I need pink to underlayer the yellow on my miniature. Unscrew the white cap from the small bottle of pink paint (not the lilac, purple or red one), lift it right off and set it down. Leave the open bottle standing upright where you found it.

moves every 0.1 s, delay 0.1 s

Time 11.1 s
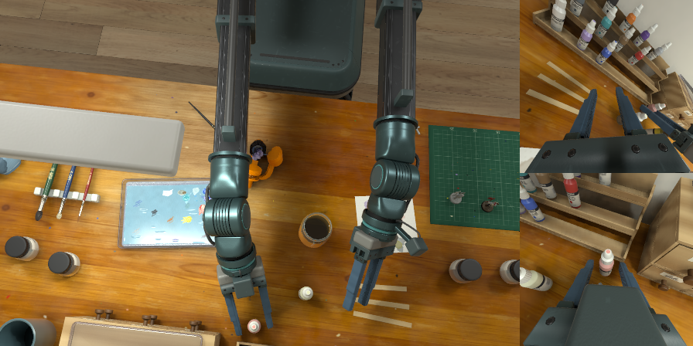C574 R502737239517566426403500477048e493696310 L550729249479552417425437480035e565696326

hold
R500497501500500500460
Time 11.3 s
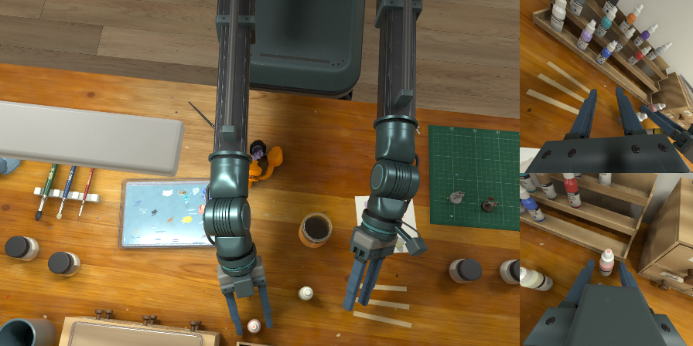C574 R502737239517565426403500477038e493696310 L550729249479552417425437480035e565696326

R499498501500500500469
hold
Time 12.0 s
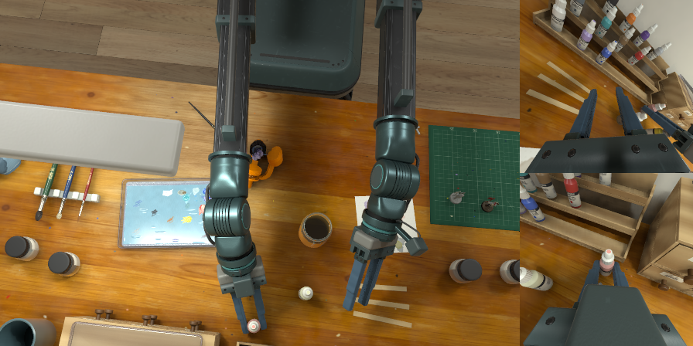C574 R502737239517566426403500477023e493696310 L550728249479552417425437480035e565696326

R500486501e501489500 L500486501e500489499
R501480501e501483500 L500480501e500483499
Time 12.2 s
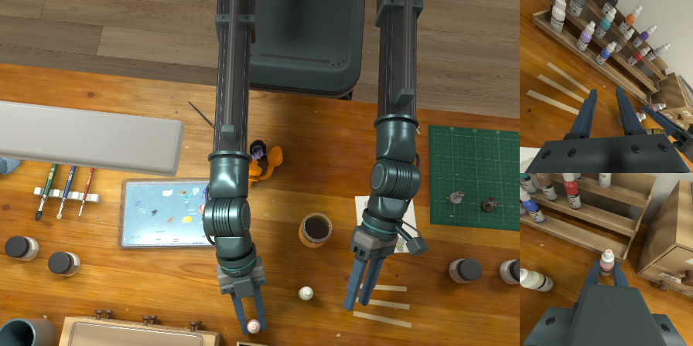C574 R502736238517565426403500478023e493695310 L550727249479552417425437480035e565695326

R501474501e500479501 L500474501e500479500
R500469501e500478502 L500470501e500478501
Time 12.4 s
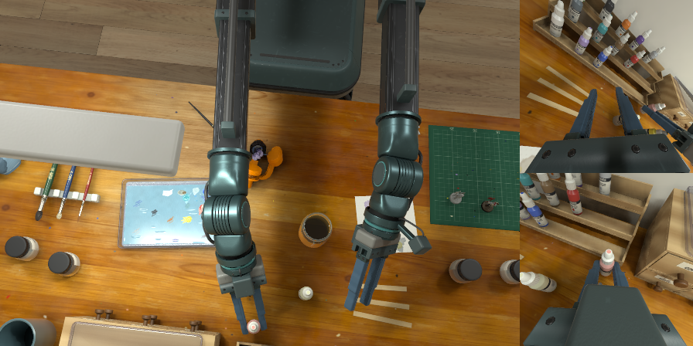C574 R502732239517565426403500478023e493691310 L550723249479551417425437480035e565691326

R500468501e499477503 L500468501e500477501
R500470501e499478501 L500470501e500478500
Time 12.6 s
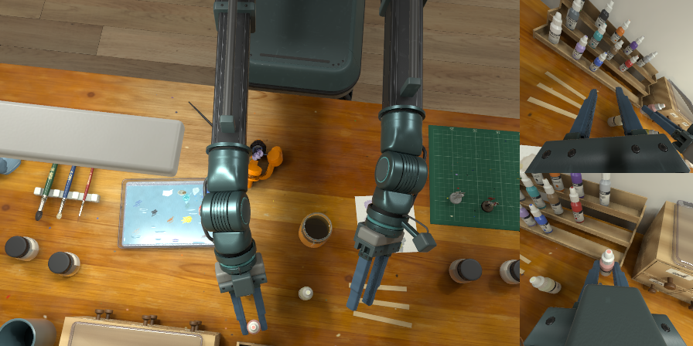C574 R502726239517564425403500477023e493686310 L550717249479550416426436480035e565686326

R500472501e500478500 L500473500e500478499
R500471501e500478500 L500472500e500478499
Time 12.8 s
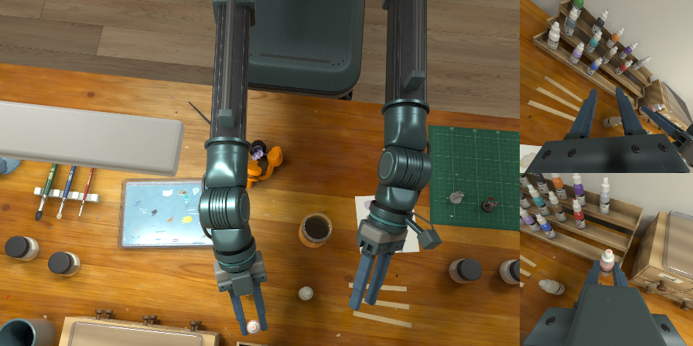C574 R503721239517564425403500477023e493681311 L550712249479550416426436481035e566681327

R500472501e500478500 L500473501e500478499
R500471501e500478499 L500472501e500478500
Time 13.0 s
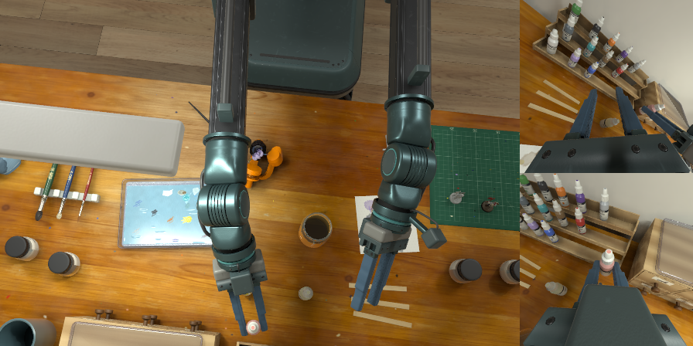C574 R503716239517564425403500477023e493676311 L550707248479550416426436481035e566676326

R500471500e500478500 L500472501e500478500
R500472500e500478499 L500472501e500478500
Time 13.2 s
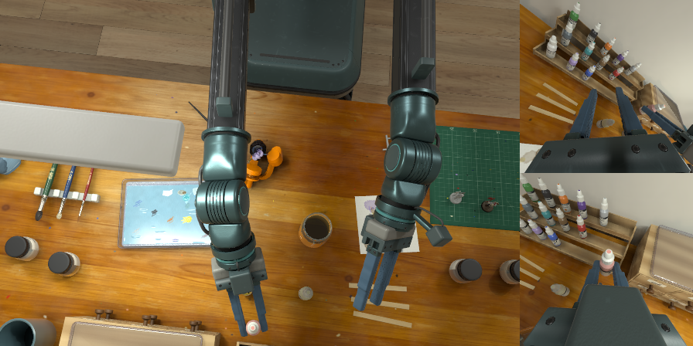C574 R503711239517564425403500477023e493671311 L550702248479550416426436481035e566671326

R500472501e500478499 L500472501e500478500
R500472501e500478500 L500473501e500478499
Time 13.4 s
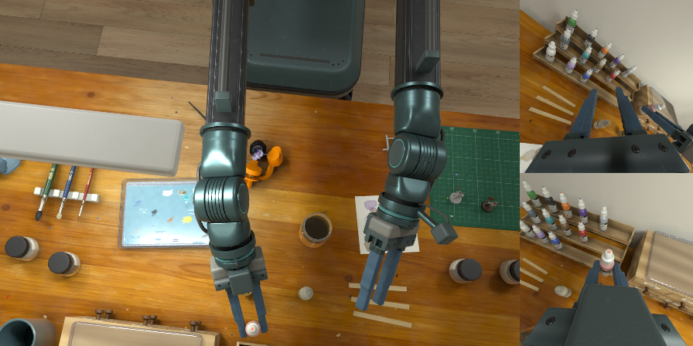C574 R502706238517564425403500477023e493666311 L550697249479550416426436481035e566666327

R500473501e500478499 L500473501e500478499
R500476501e500478498 L500476501e499478498
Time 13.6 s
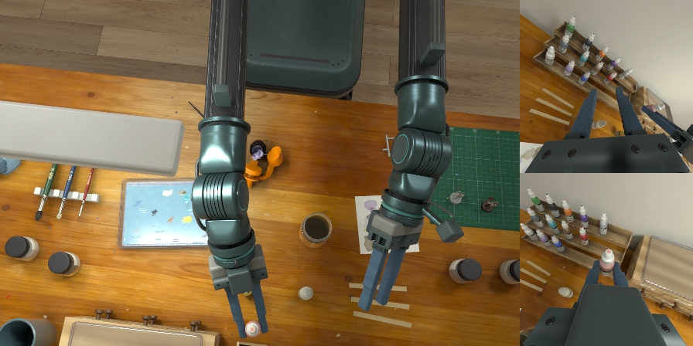C574 R502700239517564425403500477023e493659310 L550691249479550416426436481035e566659326

R500481501e500481497 L500482501e499481497
R500488501e500490498 L500489501e499490498
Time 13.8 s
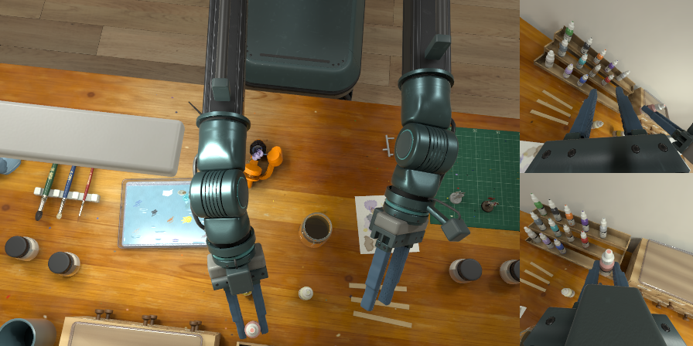C574 R502696239517565426403500478023e493654310 L550687249479551417425437480035e565654326

hold
R500498501
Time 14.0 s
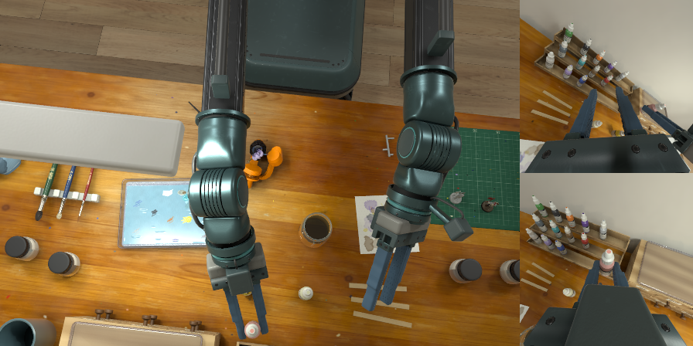C574 R502695239517565426403500478023e493654310 L550686249479552417425437479035e565654326

hold
hold
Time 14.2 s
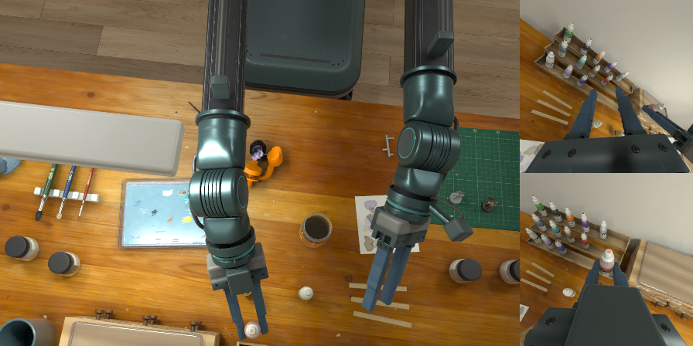C574 R502695239517565426403500477023e493654310 L550687249479552417425437480035e565654326

R500503509501492509500 L490505505505503502500
R499508518502484518500 L479514510510507504500
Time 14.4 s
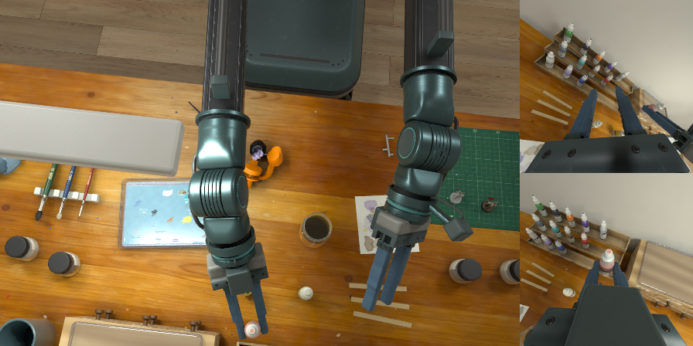C574 R502696240517567428404495473023e493654310 L549688249477554419426436479035e565654326

R498513525504477524500 L468519516515511506500
R497516530505472528500 L462519522517514507500
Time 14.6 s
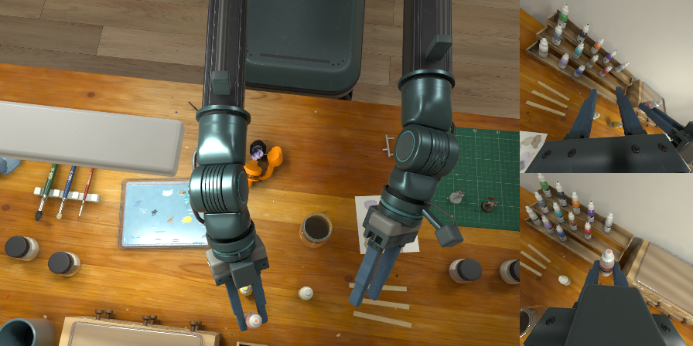C574 R502699245516572432412480457023e493654312 L542692252469561427427435478035e564654323

R496516533506470529500 L458515526517516508500
R496515534506469528500 L457510529516518509500
